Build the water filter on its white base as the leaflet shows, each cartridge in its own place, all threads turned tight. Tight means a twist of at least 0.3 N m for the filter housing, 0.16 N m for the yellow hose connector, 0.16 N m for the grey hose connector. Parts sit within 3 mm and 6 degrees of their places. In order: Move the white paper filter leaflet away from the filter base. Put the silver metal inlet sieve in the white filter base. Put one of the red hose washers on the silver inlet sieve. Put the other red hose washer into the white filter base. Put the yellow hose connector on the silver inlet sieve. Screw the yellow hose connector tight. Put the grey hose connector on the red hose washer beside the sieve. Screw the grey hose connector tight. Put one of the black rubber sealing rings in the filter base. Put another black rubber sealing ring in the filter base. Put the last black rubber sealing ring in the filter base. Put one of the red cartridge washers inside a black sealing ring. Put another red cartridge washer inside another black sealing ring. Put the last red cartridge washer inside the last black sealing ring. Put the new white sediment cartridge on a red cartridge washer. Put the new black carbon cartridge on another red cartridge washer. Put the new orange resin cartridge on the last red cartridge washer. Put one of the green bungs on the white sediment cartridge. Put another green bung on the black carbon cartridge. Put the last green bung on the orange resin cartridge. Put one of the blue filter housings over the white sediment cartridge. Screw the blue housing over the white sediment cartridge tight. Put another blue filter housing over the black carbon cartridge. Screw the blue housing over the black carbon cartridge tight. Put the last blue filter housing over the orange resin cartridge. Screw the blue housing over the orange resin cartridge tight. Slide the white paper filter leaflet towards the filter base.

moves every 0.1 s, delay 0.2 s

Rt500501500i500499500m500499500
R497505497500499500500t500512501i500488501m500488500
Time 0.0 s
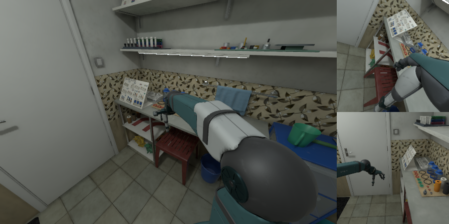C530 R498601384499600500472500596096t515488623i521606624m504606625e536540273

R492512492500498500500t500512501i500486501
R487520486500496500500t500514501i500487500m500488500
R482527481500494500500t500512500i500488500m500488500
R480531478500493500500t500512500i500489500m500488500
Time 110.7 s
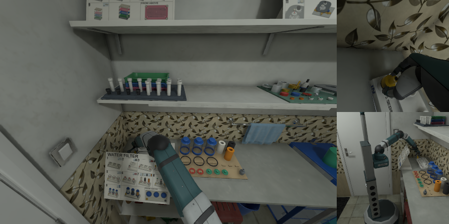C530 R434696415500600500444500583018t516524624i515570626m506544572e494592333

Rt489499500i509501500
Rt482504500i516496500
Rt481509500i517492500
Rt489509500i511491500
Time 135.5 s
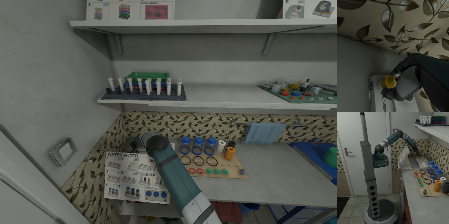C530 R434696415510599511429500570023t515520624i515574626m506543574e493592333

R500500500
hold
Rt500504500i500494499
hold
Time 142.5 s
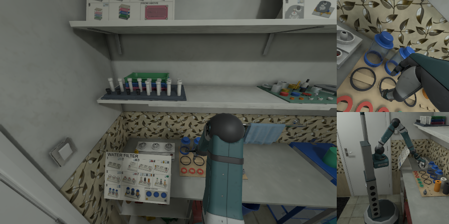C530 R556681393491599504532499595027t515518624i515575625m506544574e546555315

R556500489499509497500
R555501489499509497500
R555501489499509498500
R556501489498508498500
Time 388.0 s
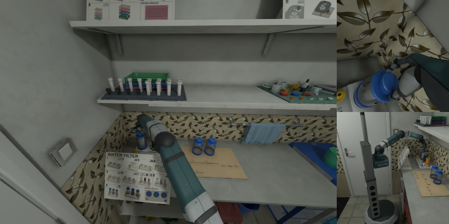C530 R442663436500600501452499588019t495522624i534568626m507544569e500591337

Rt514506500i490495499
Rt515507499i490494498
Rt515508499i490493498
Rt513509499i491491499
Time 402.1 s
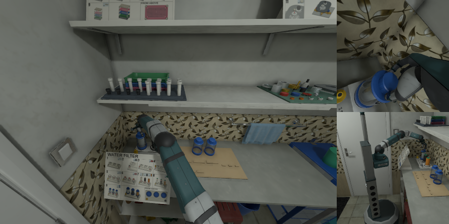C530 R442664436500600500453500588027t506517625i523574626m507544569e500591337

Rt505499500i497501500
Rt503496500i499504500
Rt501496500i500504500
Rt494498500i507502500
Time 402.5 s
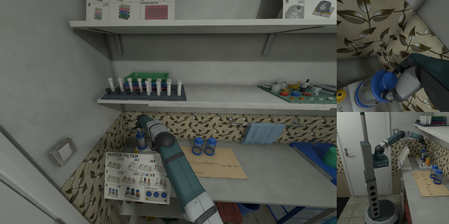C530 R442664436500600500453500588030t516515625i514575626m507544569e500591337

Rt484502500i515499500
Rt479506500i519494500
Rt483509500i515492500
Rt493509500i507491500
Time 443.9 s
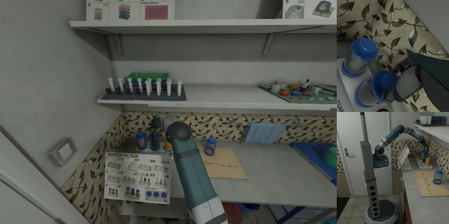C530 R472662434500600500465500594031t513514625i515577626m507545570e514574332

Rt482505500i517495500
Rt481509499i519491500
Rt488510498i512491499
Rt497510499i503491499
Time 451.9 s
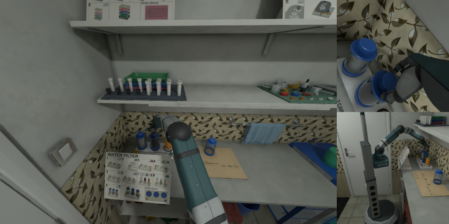C530 R472663434500600500465500594034t511513625i518579626m507545570e514574332

Rt491510499i509491500
Rt500511500i500491499
Rt506511501i494490498
Rt509508501i494491498
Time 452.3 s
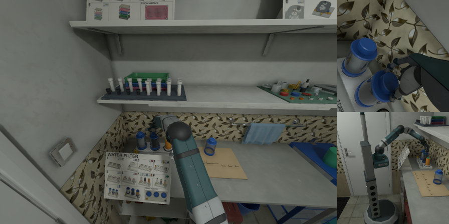C530 R472663434500600500465500594020t492522624i537569626m507545570e514574332

Ri494492498
Rt510506501i493493498
R500500500t511504500i492494498
Rt513504500i490495498
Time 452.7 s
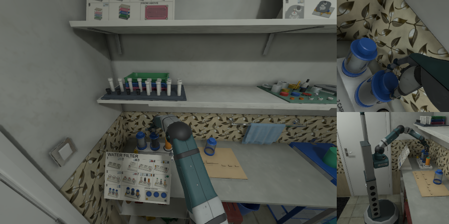C530 R472663434500600500465500594017t494524624i535568625m507545570e514574332

Rt514505499i489495498
Rt515506499i490494498
Rt514508499i490493498
Rt513509499i493491498
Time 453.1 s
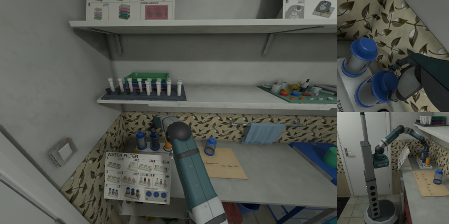C530 R472663434500600500465500594025t502519624i525573625m507545570e514574332

Rt507500500i494500500
Rt504498500i497502500
Rt503496500i499504500
Rt499497500i503503500
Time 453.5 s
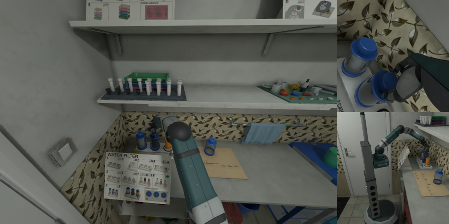C530 R472663434500600500465500594030t512515625i515576625m507545570e514574332

Rt490500500i510500500
Rt482505500i517495500
Rt481509499i519491500
Rt487510499i512491500
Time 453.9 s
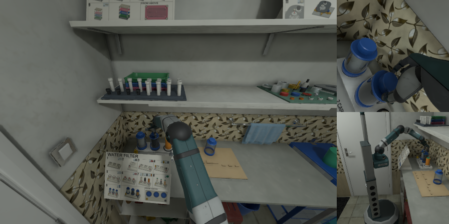C530 R472663434500600500465500594034t507513625i522579625m507545570e514574332

Rt496510499i503491499
Rt504511501i496490499
Rt507510501i494490498
Rt509507502
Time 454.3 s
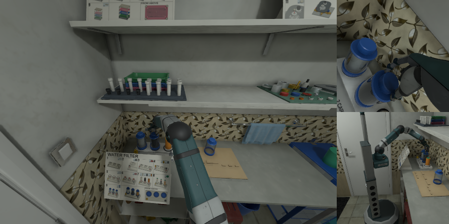C530 R472663434500600500465500594017t492524624i536568625m507545570e514574332

Rt510506501i494493498
Rt511505500i492494498
Rt512504500i490495498
Rt514504499i490495498
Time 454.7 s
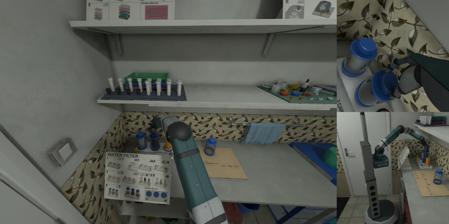C530 R472663434500600500465500594017t494524624i534568625m507545570e514574332

Rt515505499i490494498
Rt515507499i490493498
Rt513508499i491492498
Rt511509499i493491499
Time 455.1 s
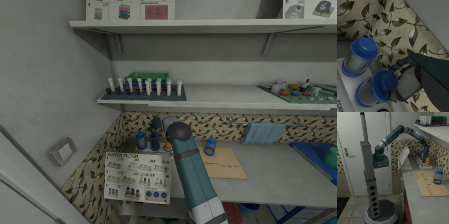C530 R472663434500600500465500594026t504518624i523574625m507545570e514574332

Rt505499500i496501500
Rt503496500i499503500
Rt501496500i501503500
R501500500t494498500i507501500
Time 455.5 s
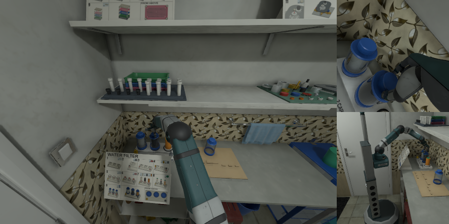C530 R472663434500600500465500594030t513515624i514577625m507545570e514574332

Rt485503500i515498500
Rt480508500i519493500
Rt484509499i516492500
Rt493510499i507491499
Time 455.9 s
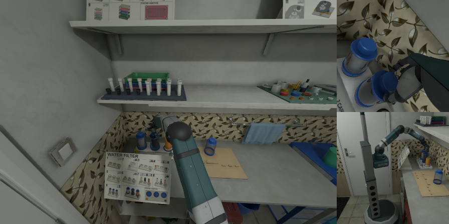C530 R472663434500600500465500594032t503514625i526577625m507545570e514574332

Rt502511500i498490499
Rt507511501i494489499
Rt508507502i494492499
R500500500t509506501
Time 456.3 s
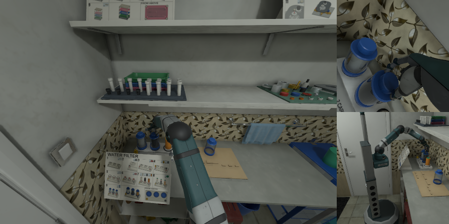C530 R472663434500600500465500594016t493525624i536568625m507545570e514574332

Rt510505501i493494498
Rt511504500i491494498
Rt513504500i490495498
Rt514505499i489495498
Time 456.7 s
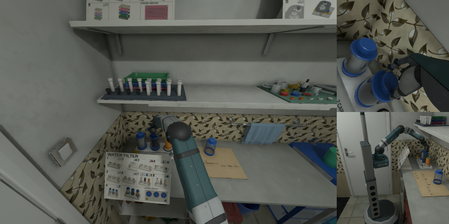C530 R472663434500600500465500594018t495524624i534568625m507545570e514574332

Rt515506499i490494498
Rt515508499i491492498
Rt512509499i493491498
Rt507500500i495500500
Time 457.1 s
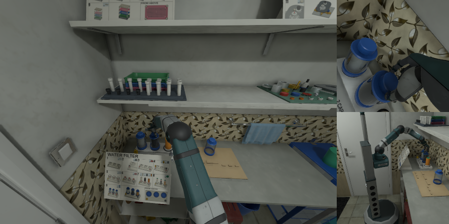C530 R472663434500600500465500594027t506517624i521575625m507545570e514574332

Rt504498500i498502500
Rt502496500i499504500
Rt497497500i504502500
Rt489500500i512499500
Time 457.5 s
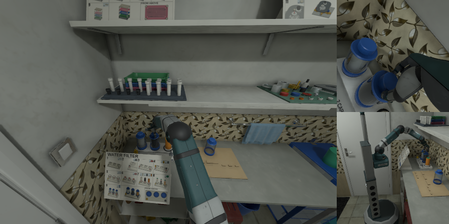C530 R472663434500600500465500594031t514515625i515578625m507545570e514574332

Rt481506500i518494500
Rt481509499i518491500
Rt489510499i510491500
Rt499510499i502491499
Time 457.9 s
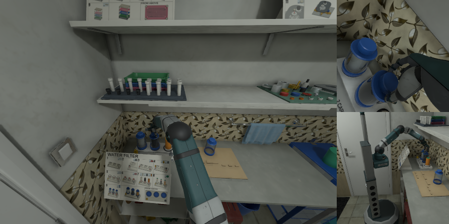C530 R472663434500600500465500594030t499515625i530575625m507545570e514574332

Rt505511501i495490499
Rt507510501i494490498
R500500500t508507501i494492498
Rt509506501i493493498
Rt511505500i492494498
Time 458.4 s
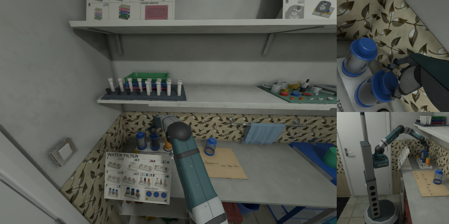C530 R472663434500600500465500594017t493524624i536567625m507545570e514574332

Rt513504500i491495498
Rt514504499i490495498
Rt515505499i489494498
Rt515507499i490493498
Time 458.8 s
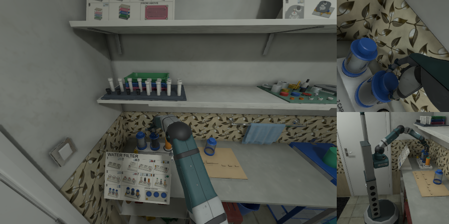C530 R472663434500600500465500594021t497522624i531570625m507545570e514574332

Rt513509499i491492498
Rt510510499
Rt505499500i497501500
Rt502496500i499504500
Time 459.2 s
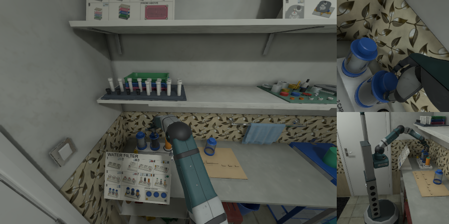C530 R472663434500600500465500594029t510516624i518575625m507545570e514574332

R501500500t500496500i502504500
Rt492499500i508501500
Rt484504500i516496500
Rt480508499i519492500
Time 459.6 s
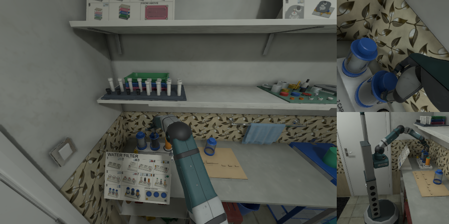C530 R472663434500600500465500594034t513513625i515579625m507545570e514574333

Rt486510499i514491500
Rt495510500i505491500
Rt503511501i497490499
Rt507511501i494489498
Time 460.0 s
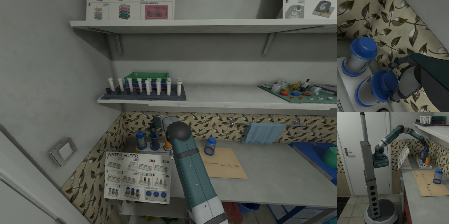C530 R472663434500600500465500594024t493519624i536572625m507545570e514574333

Rt508508501i494492498
Rt509506501i494493499
Rt510505501i492494499
Rt512504500i491494498
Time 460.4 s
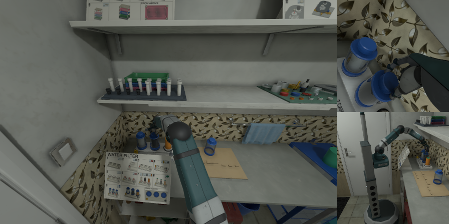C530 R472663434500600500465500594016t493525624i536568625m507545570e514574333

Rt513505500i490495498
Rt515505499i490494498
Rt515507499i490493498
Rt514508499i491492498
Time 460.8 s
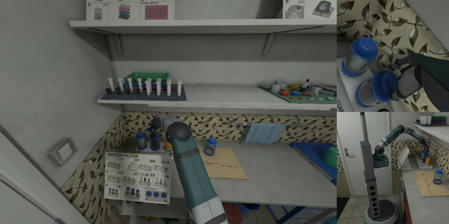C530 R472663434500600500465500594023t499520624i528572626m507545570e514575332

Rt512510499i493491498
Rt506500500i496500500
Rt503497500i498503500
Rt501497500i500504500
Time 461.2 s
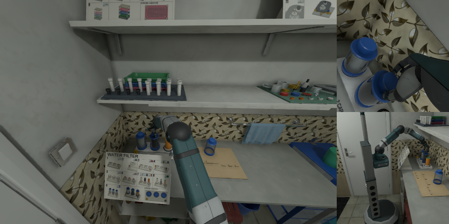C530 R472663434500600500465500594029t511516625i516575625m507545570e514575332

Rt495498500i505502500
Rt487501500i513498500
Rt481506500i519493500
Rt483509499i517491500
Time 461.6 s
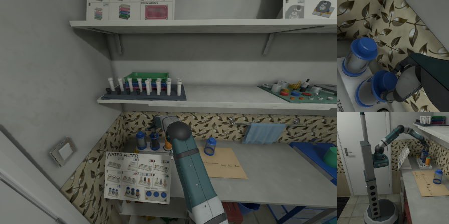C530 R472663434500600500465500594034t512513625i516579625m507545570e514574333

Rt491510499i509491500
Rt500511500i500491499
Rt506512501i494490498
Rt509508501i494491498
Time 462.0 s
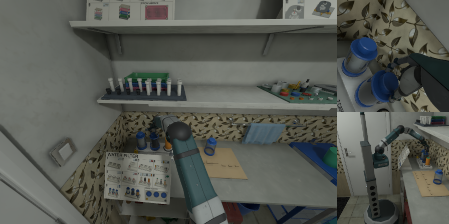C530 R472663434500600500465500594022t492520624i537570626m507545570e514574333

Ri494492498
Rt510506501i494493499
Rt511504500i492494498
Rt513504500i490495498
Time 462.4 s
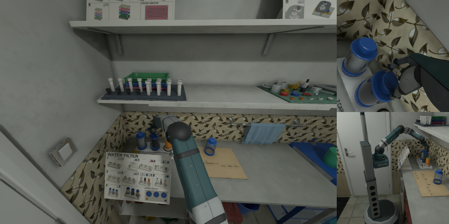C530 R472663434500600500465500594017t494524624i535568625m507545570e514574333

Rt514505500i489495498
Rt515506499i489494498
Rt515508499i491493498
Rt513509499i492491499
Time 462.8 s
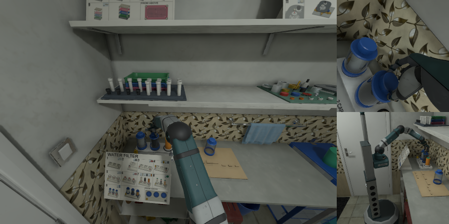C530 R472663434500600500465500594024t500519624i527572625m507545570e514575332

Rt507500500i494500500
Rt504498500i497502500
Rt503496500i500503500
Rt499497500i503502500
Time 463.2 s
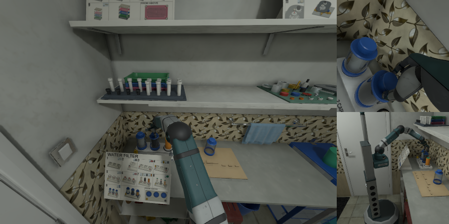C530 R472663434500600500465500594030t512516625i515576626m507545570e514575332

Rt490500500i510500500
Rt482505500i517496500
R500501500t481509499i519492500
Rt487510499i512491500
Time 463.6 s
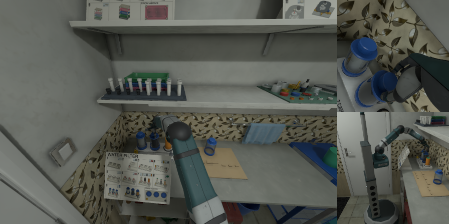C530 R472663434500600500465500594034t510512625i519579626m507545570e514574333

R500500500t497510499i503490499
Rt504511501i496490499
Rt507511501i494490498
Rt508507501i494492498
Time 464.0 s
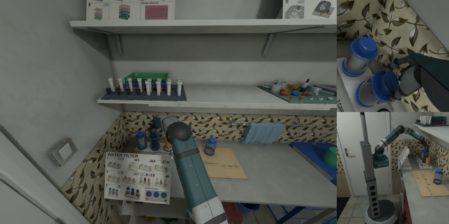C530 R472663434500600500465500594019t492523624i537569626m507545570e514575333

Rt509506501i493493498
Rt510505501i492494498
Rt512504500i491495498
Rt514505500i490495498
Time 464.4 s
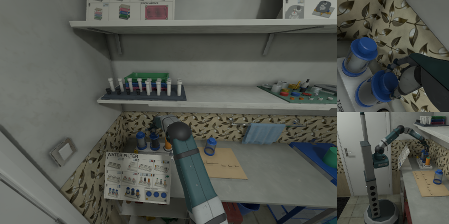C530 R472663434500600500465500594017t494524624i534568625m507545570e514575333

Rt515505499i490494498
Rt515507499i490493498
Rt514508499i492492498
Rt511510499i494491499
